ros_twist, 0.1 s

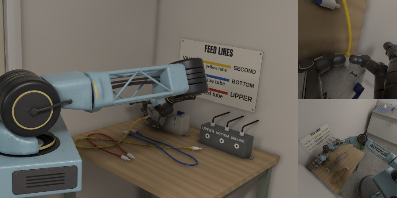R 637 711 44, -34 64 -69, -37 58 72, 6, tips 0 -16 156, 30 95 176, 0 14 159, -30 95 176. Base. Camera 12 -928 629, 35 90 -27, 94 -34 6

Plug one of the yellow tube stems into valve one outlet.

twist: {linear: {x: 0.017, y: 0.016, z: 0.004}, angular: {x: 0.00, y: 0.00, z: 0.00}}
gripper: {position: 0.000}
thumb: {thumb_x: 0.000, thumb_y: 0.000, thumb_z: 0.000}
index: {index_x: 0.000, index_y: 0.000, index_z: 0.000}
middle: {middle_x: 0.000, middle_y: 0.000, middle_z: 0.000}
ring: {ring_x: 0.000, ring_y: 0.000, ring_z: 0.000}
cmd_vel: {linear: {x: 0.000, y: 0.000}, angular: {z: 0.00}}
